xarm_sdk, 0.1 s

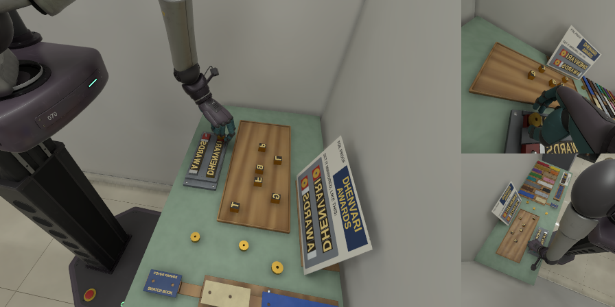R 388 297 51, 0 -1 -100, 93 -36 1, 31, tips 14 23 124, 24 70 125, 6 70 125, -10 41 64, -22 40 58. Base. Camera 546 -294 610, -14 67 -73, 98 22 1
arm.set_servo_cartesian([388.2, 296.7, 51.3, 179.7, 0.3, 69.0])
arm.set_gripper_position(279)
arm.move_thumb(14.5, 23.5, 124.1)
arm.move_index(23.7, 69.9, 125.4)
arm.move_middle(6.0, 70.0, 125.3)
arm.move_ring(-9.6, 41.0, 64.2)
arm.move_little(-21.7, 39.7, 58.0)
base.move(0.0, 0.0, 0.0)

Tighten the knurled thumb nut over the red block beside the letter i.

arm.set_servo_cartesian([386.4, 296.8, 51.5, 180.2, 0.2, 101.0])
arm.set_gripper_position(277)
arm.move_thumb(14.6, 22.7, 124.2)
arm.move_index(23.5, 69.8, 125.4)
arm.move_middle(6.0, 69.9, 125.3)
arm.move_ring(-9.5, 40.8, 65.8)
arm.move_little(-21.4, 39.4, 58.9)
base.move(0.1, 0.1, 0.0)
